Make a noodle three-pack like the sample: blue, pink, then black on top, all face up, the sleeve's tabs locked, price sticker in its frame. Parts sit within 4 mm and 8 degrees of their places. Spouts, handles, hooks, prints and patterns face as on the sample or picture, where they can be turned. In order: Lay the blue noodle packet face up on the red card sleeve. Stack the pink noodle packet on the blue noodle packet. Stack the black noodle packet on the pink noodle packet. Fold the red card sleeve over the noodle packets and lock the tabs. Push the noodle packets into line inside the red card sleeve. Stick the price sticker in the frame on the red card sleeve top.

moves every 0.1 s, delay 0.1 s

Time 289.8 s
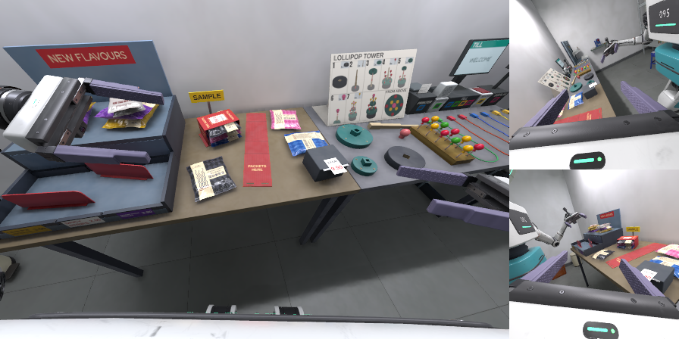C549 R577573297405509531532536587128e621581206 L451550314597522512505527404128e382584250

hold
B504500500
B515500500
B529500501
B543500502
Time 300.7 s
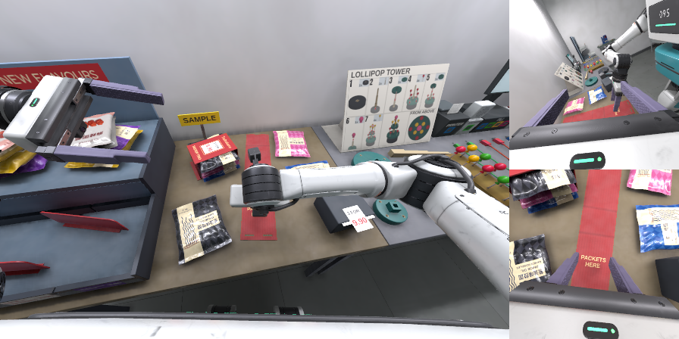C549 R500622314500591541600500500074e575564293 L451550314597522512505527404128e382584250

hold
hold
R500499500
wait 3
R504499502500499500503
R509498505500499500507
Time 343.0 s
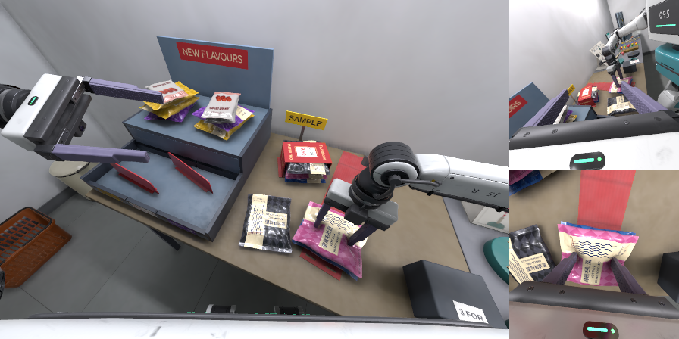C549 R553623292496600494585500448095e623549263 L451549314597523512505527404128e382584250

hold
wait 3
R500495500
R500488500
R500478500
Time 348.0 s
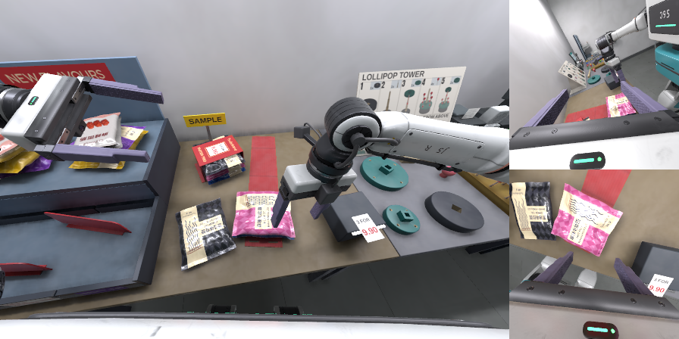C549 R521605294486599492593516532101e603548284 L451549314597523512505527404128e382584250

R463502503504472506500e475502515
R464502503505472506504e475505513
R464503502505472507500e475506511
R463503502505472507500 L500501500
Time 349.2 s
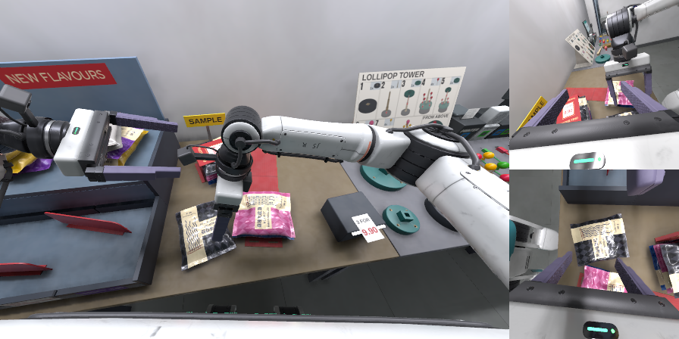C549 R472609296472595488488509599105e565553298 L455571319584541535534510406128e378586237

R478501501505484504500 L505545510490478506500
R487501501503490503500 L504538508492481505500
L503527506495486503500
R499500500 L502516504497491502500
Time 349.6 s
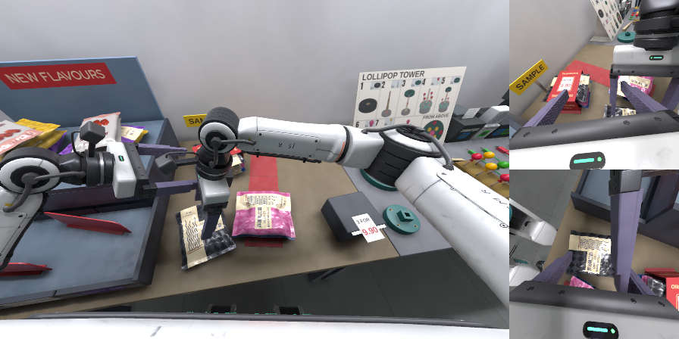C549 R462609297469594487463501593105e557553298 L457591324565555553563501422128e379588231

R500500500500500500500 L500507502
R500500500
L499500500500500500500
hold
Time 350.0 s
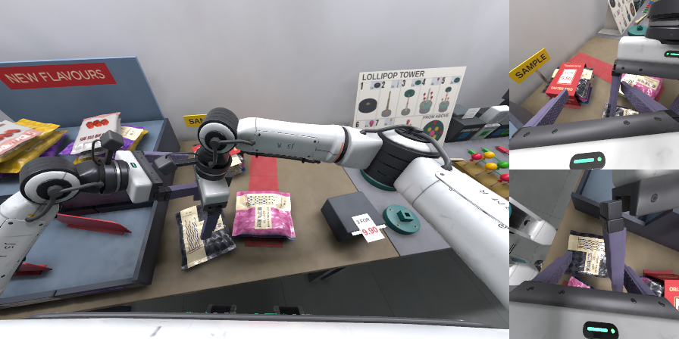C549 R462610297469594487462500593105e557554298 L458595325560557556569500427128e381590231

hold
R499504500
R497510499
R495518498
R494524498
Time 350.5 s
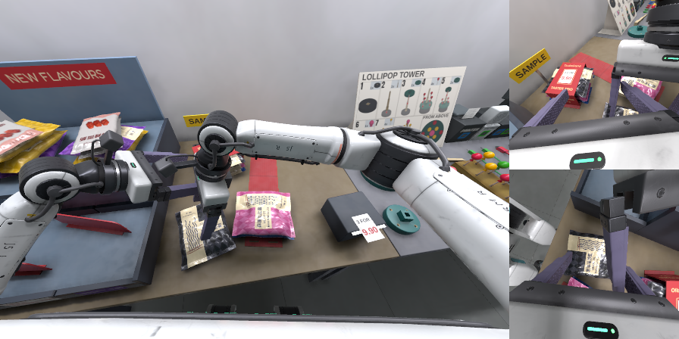C549 R461612297469594487462500593105e557554298 L457595325560557556569500427128e381590230

R493528498
R494530497
R498533497500499499500
R501535496
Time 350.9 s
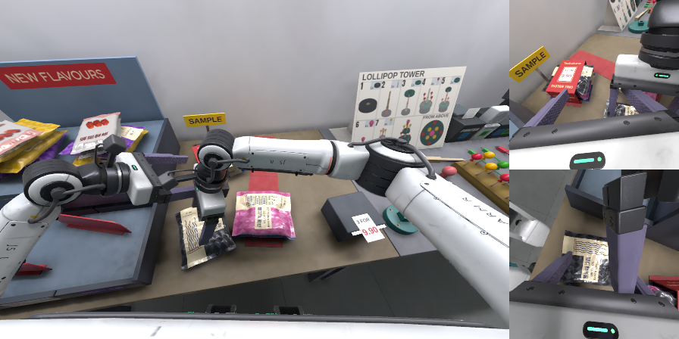C549 R458620296466593488462498593105e555559296 L456598325558559556568503427127e381590229

R503534495
R504533495496500496465
R500498500499500500500 L500499500499500499500
L500497500
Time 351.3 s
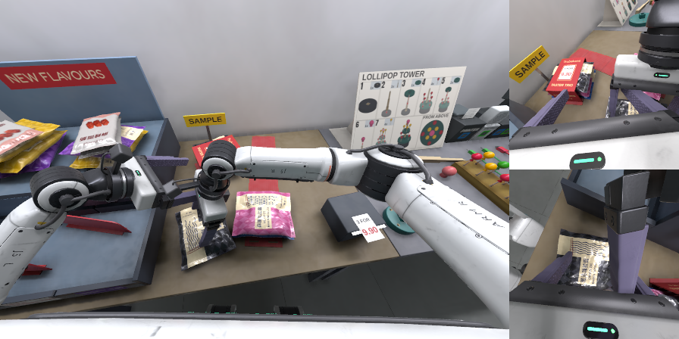C549 R457624297463593491462494592105e556562296 L456601325556559558567509426128e381591227

R497499499498500499510
R499501499499500499508
hold
hold
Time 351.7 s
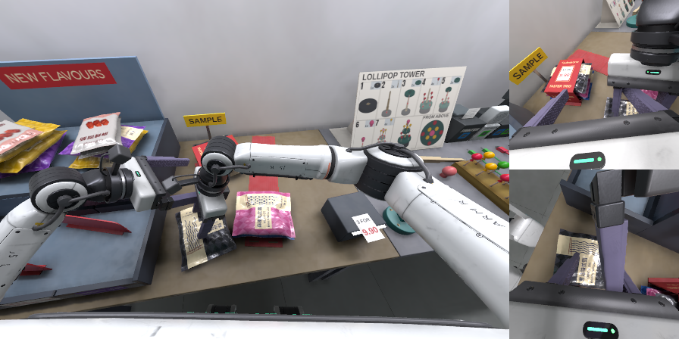C549 R457623298465593489461496592071e555561296 L457601324558559557565508425128e380590227

R501501497
hold
hold
R502495499501500499473
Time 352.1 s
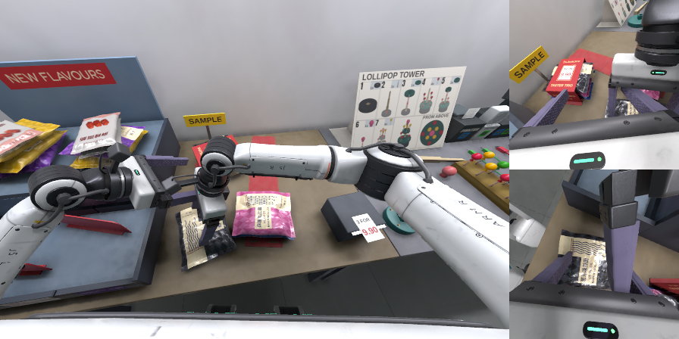C549 R457623297465593489462497592105e555561296 L456600325557559557566508426128e380590228

R504489498500500499493 L500499501
R507479497499500498500 L496499498
R510472497500501497527 L490499496
R509474500501501498500 L488496490
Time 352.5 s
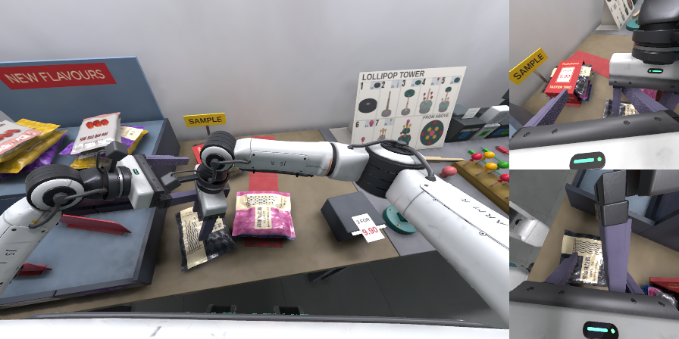C549 R458619296467593486461500592087e555559296 L456599324558559557567506426128e380589227

R506484499 L487492485
R503492500500500499500 L482488485
L478483488e493490484
L473477496
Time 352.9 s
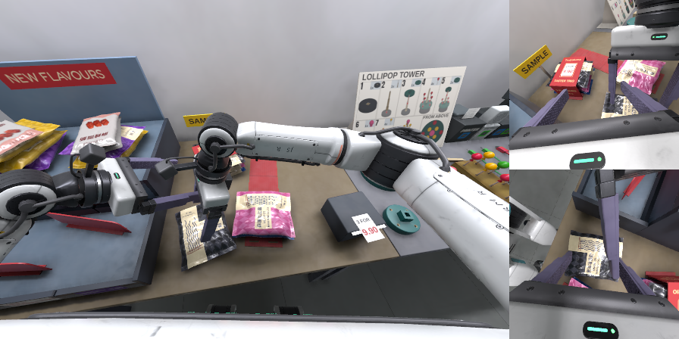C549 R461611296469594487462500592106e557554298 L449595318557559557567507426128e376585220

L469472503
L468470511
L471470518
L475474520
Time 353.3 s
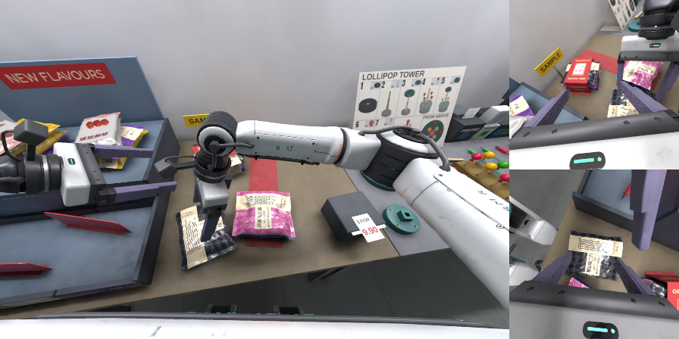C549 R461611296469594487462501592106e557554298 L436584319557559557567507426128e372580220

L480479519
L487485514
L492491508
L496496504
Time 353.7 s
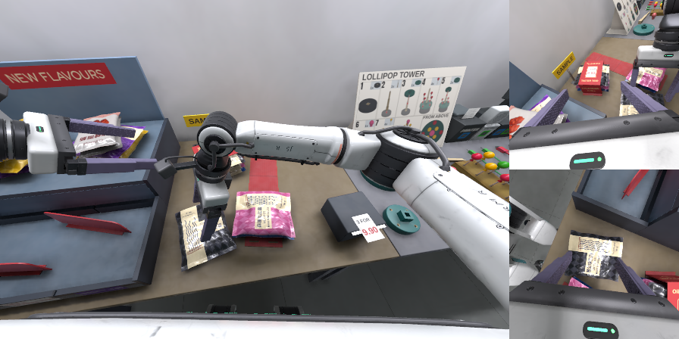C549 R461611296469594487462500592106e557554298 L427574327557559557567507426128e368571227

hold
hold
hold
hold
R499504500
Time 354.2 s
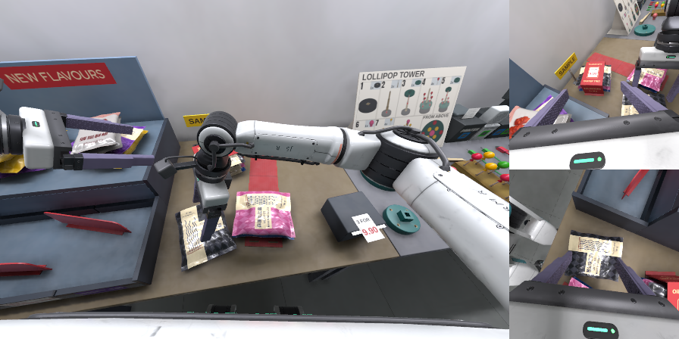C549 R461611296469594487462501592106e557554298 L426573328557559557567507426128e367571227

R497509500
R495517499
R494523499
R494527499
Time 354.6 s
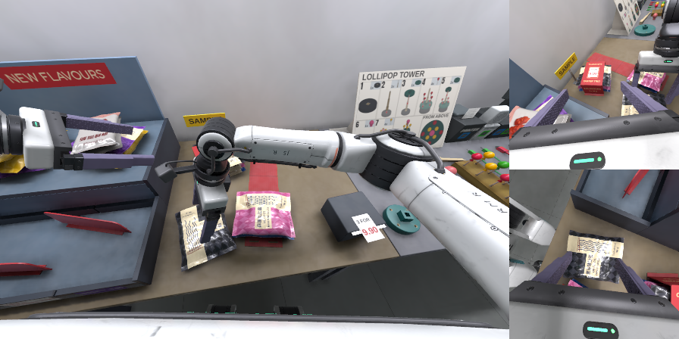C549 R460615296469594486462501592106e556556297 L426573328557559557567507426128e367571227

R495527499501501501500
R497524500
R500520500500500500500
R500515500
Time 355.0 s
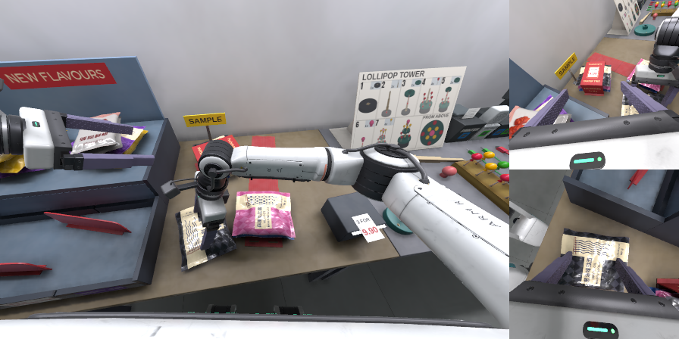C549 R458626295468594487462500593106e554562296 L426573328557559557567507426128e367571227

R500511500
R501508500
hold
R501504500500500499490
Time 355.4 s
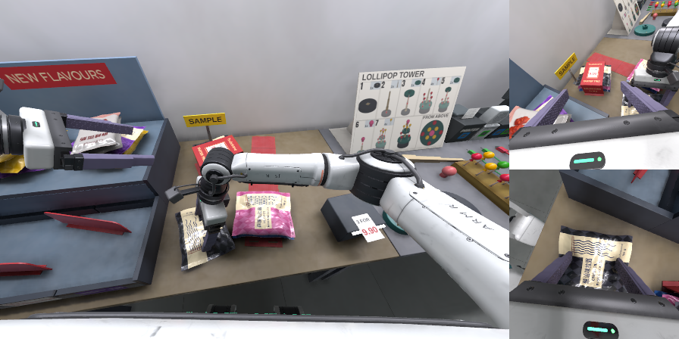C549 R458630296468594487462500592106e554564295 L426573328557559557567507426128e367571227

R501503500500500499490
R501503500500500500490
R501503500500500500490
R501502500500500500490 L500500500
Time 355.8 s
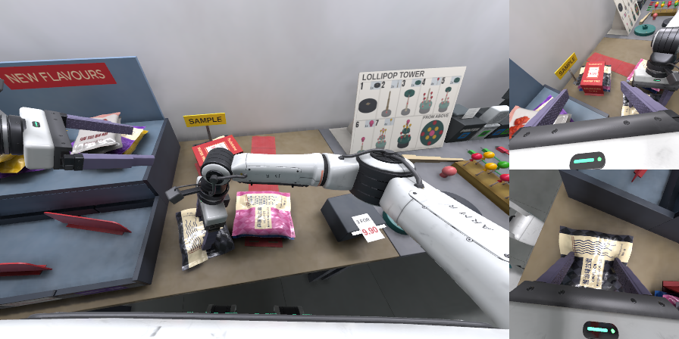C549 R458631296468594487462500592096e554564295 L426573328557559557567507426128e367571227

R500502500500500499490
R500502500500500499490
R501502500500500500490
R501502500500500500490
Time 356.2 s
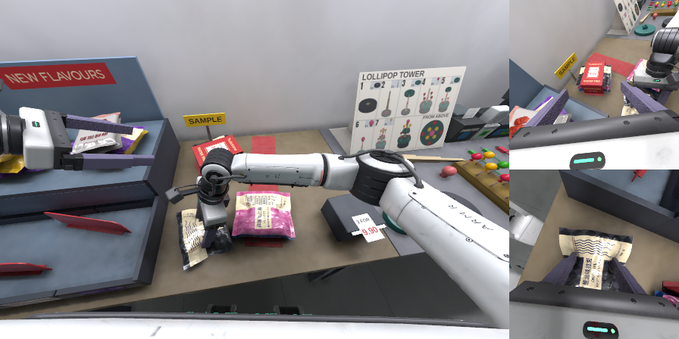C549 R458631296468594487462500592085e554564295 L426573328557559557567507426128e367571227

R501502500500500499492
hold
hold
hold
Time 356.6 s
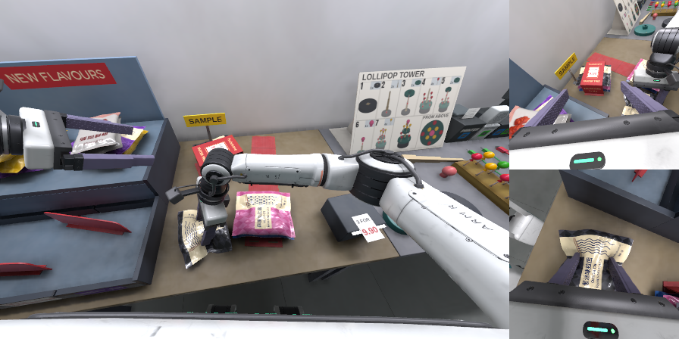C549 R458631296468594487462500592070e554564295 L426573328557559557567507426128e367571227

hold
R501496500
R501489500
R500478500500501500500
R501469500500502500500
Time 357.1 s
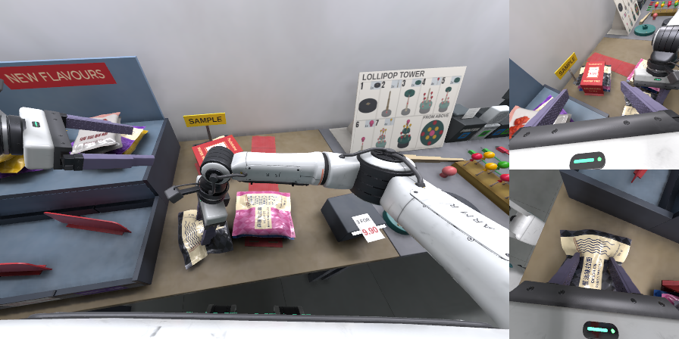C549 R458629295469594487462500592070e554563295 L426573328557559557567507426128e368571227

R504464501500505500500
R508463503500510500500
R514470505500519500500
R520479507500526500500
